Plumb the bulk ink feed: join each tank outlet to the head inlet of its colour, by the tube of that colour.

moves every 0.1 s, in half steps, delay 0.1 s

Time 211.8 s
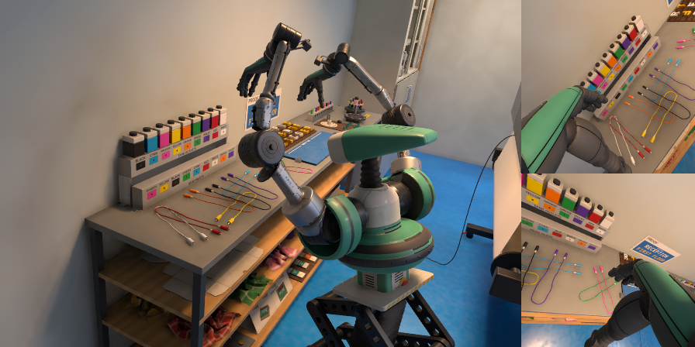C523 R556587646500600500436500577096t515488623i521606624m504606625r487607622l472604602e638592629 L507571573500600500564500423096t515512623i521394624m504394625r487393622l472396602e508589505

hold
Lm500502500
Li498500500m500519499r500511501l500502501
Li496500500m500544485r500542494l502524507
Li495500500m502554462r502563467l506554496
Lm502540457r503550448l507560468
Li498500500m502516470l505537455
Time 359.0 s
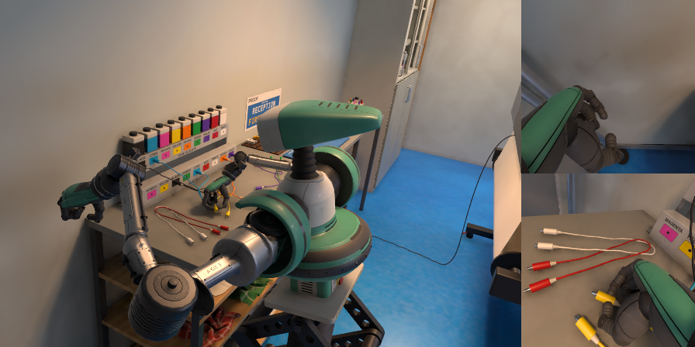C523 R474684593509592461403500478001t517535605i518558607m506544564r490542557l478541552e576647613 L402633475484596522598517494013t517473607i517433608m506456574r490460566l479461560e469618389

R500468500502562501500
R498470499502562501500t502515492i503486492
R496470500500564500500t503518489i504483489
R491472500500564500500t503521487i504481487m500500499
R487472498500564500500t504523486i505479485
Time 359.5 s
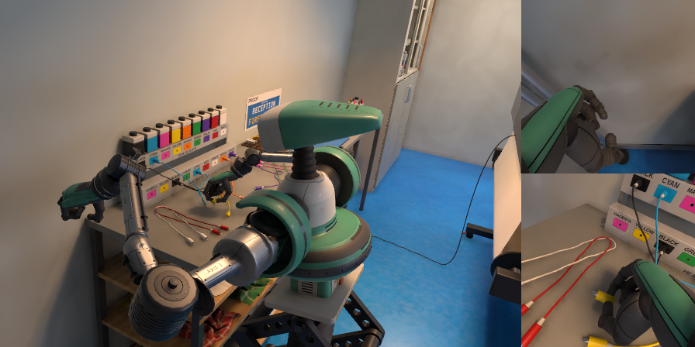C523 R473676593487592463406500533001t517536605i518558607m506545563r490543557l478542551e587634614 L402633475484596522598517494013t517473607i517433608m506456574r490460566l479461560e469618389

R485476499501564498500t504525483i505477482
R479482501501566498500t505526482i506476481
R474488502502566501500r500501499
R472494502502566501500
R471500499501564498500e402570486
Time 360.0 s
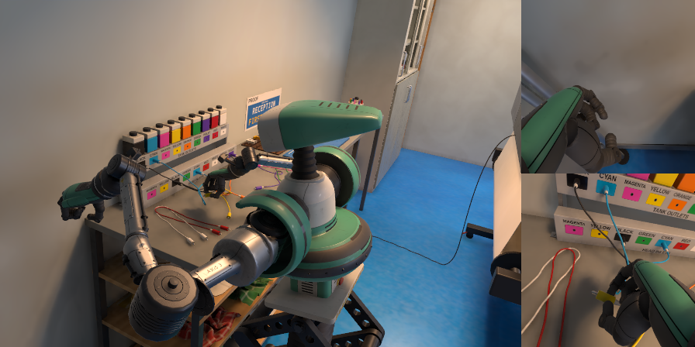C523 R467671594469592477439500580000t517537605i518558607m506545562r490543556l478542551e579643614 L402633475484596522598517494013t517473607i517433608m506456574r490460566l479461560e469618389

R471504499501564498500e394560479
R470504501501564498500e392550474
R470506501502564496500e395540469
R475506501502554496500
R479506501501544498500e429490489
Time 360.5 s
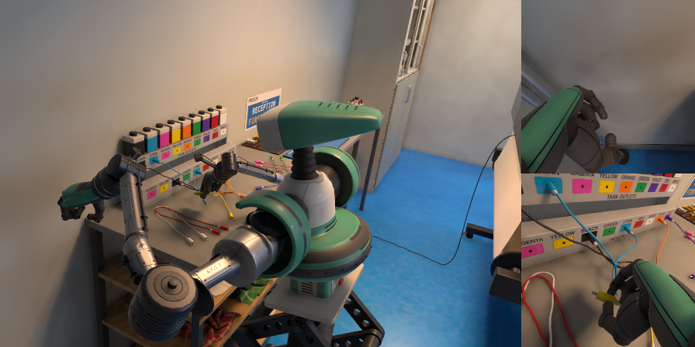C523 R459672595462592497492500600000t517537605i518558607m506545562r490543556l478542551e553658609 L402632475484596522598517494013t517473607i517433608m506456574r490460566l479461560e469618389

R481506502499540497500t505524484i506477483e442428522
R481504506499542497500t504520487i505479486l500500499e440378534
R483504511501548498500t504518489i504482488r500500499e437368522
R477506519500548500500t504520487i505480486e438392502
R454512537500532500500t504523485i505478484e447436489
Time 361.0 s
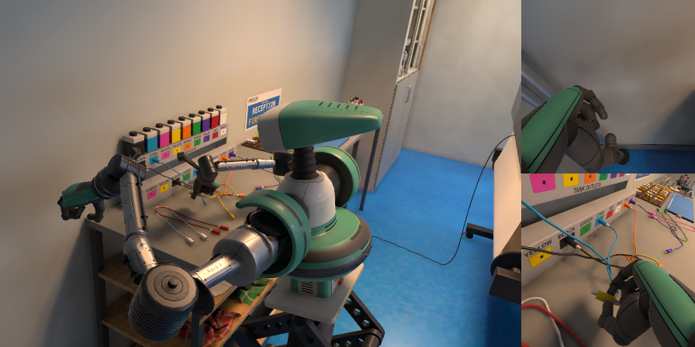C523 R454674597465593512532499595000t517536605i518558607m506545562r490543555l478542550e536639612 L402632475484596522598517494013t517473607i517433608m506456574r490460566l479461560e469618389

R439518550t505525482i506476481e459476484
R437520549498502499500
R447516538
R464510522
R478506511t504526481i506475481
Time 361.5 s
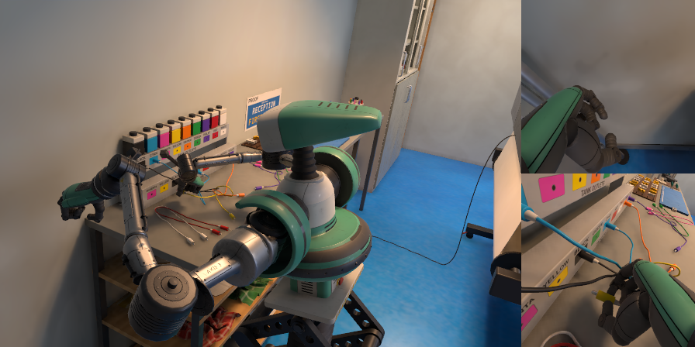C523 R440678608467593515542500591000t518537605i518558607m506545562r490543555l478542550e525631608 L402633475484596522598517494013t517473607i517433608m506456574r490460566l479461560e469618389

Rt504524483i506476483
Rt503521487i505479487m500501499
Rt503517490i504483490m500501498r499501498l500501499
R500500500t502513493i503486492r500501499
Rm500499500
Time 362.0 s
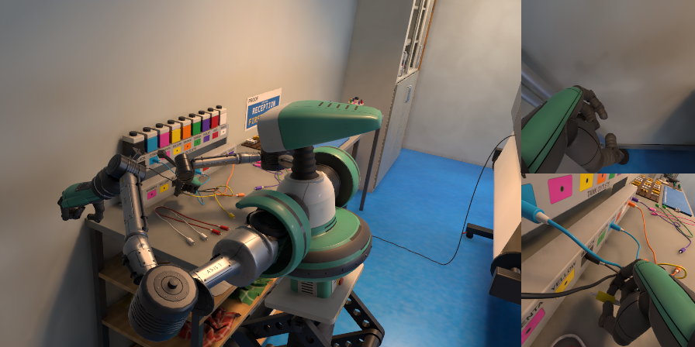C523 R438679609466593515541500591001t517536606i518558608m506546561r490544554l477543550e524631607 L402633475484596522598517494013t517473607i517433608m506456574r490460566l479461560e469618389

R497500501500502500500m500499501r500500501l501499501
R488500501501506498500
R480500503499510497500
R470500505499510497500
R466500510500510500500
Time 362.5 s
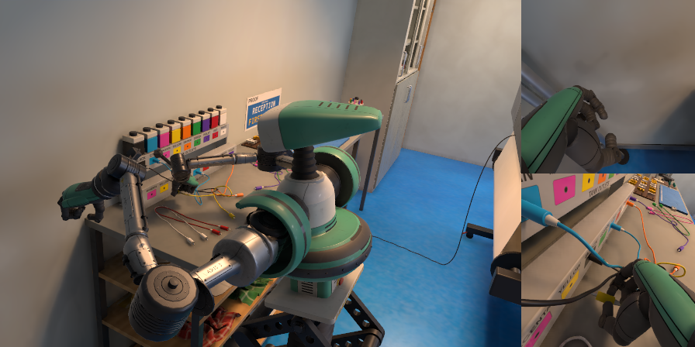C523 R435679609468594516546500589001t517536606i518558608m506545562r490544555l478542550e521632605 L402633475484596522598517494013t517473607i517433608m506456574r490460566l479461560e469618389

R472500511500506500500m500500501
R479498510t503517490i504483490
R484498510t502515491i503485491
R487498507t502514493i503486492
R491498504
